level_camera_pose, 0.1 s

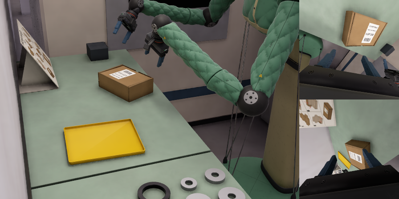R -154 667 1988, -42 66 -62, 49 74 46, 80. L 22 665 1678, -16 89 42, -62 -43 66, 80. Base. Camera 875, 0 47 88, 100 -1 0
R462667747458566438549574546080 L505666669484589542438457566080 B500500500

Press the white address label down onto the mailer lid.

L506666669484589543438457566080
